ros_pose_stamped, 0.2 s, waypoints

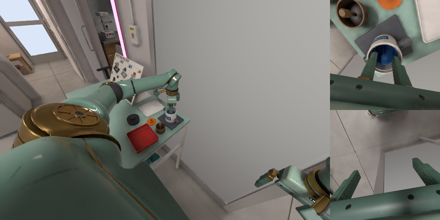R 396 -115 166, 0 0 -100, 0 100 0, 110. L 474 429 99, 0 0 -100, 66 75 0, 32. Base. Head 49 43. Camera 104 63 579, 48 55 -68, 75 -66 0
right_pose: {position: {x: 0.3956, y: -0.1146, z: 0.1662}, orientation: {x: 0.000, y: -1.000, z: 0.000, w: 0.001}}
right_gripper: {position: 0.1100}
left_pose: {position: {x: 0.4742, y: 0.4291, z: 0.0994}, orientation: {x: -0.355, y: -0.935, z: -0.001, w: 0.001}}
left_gripper: {position: 0.0316}
base: {forward: 0.0000, left: 0.0000, turn_left: 0.000}
head: {pan: 0.851, tilt: 0.752}

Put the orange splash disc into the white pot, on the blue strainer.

right_pose: {position: {x: 0.3956, y: -0.1148, z: 0.1662}, orientation: {x: 0.000, y: -1.000, z: 0.000, w: 0.000}}
left_pose: {position: {x: 0.4733, y: 0.4292, z: 0.1249}, orientation: {x: -0.355, y: -0.935, z: 0.000, w: 0.001}}
base: {forward: -0.0001, left: 0.0000, turn_left: 0.000}
